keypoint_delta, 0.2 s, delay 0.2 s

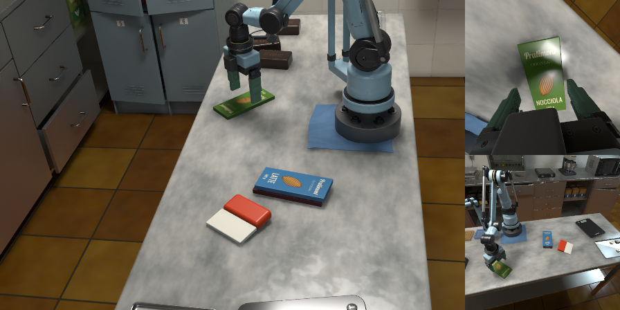R -43 813 1428, 1 100 0, -57 1 82, 84. Camera 1757, -5 58 81, 100 9 0

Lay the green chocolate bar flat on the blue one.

R497516506493499509506499492
